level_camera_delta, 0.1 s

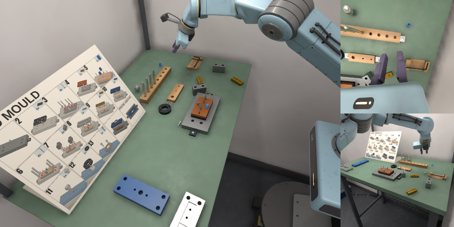R -7 427 824, -48 86 17, 8 -14 99, 22. Camera 570, -5 71 70, 100 6 0

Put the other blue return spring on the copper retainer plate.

R476525544495521515500
